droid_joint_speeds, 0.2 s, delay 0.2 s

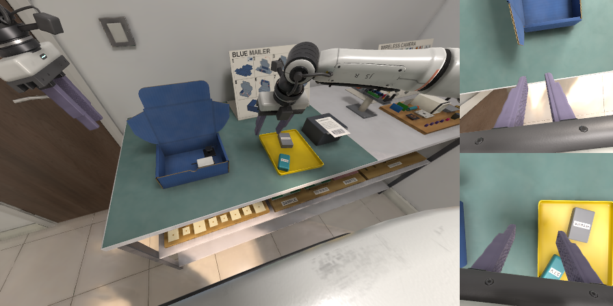R joints 105 57 -104 109 -99 77 65, 514 -283 961, 31 -5 -95, -20 -98 -1, 69. L joints 108 31 -97 57 -70 97 -62, 582 230 1069, -1 -14 -99, -100 0 1, 30. Torso joints 358. Base. Head -17 49. Camera 145 -23 1324, 63 -20 -75, -30 -95 0

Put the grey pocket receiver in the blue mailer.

[0.07, 0.25, -0.15, -0.40, 0.13, -0.05, -0.48, 0.46, 0.00, -0.01, 0.00, -0.01, 0.00, 0.01, 0.00, 0.77, -0.004, 0.000, 0.000, 0.00, 0.00, 0.00]
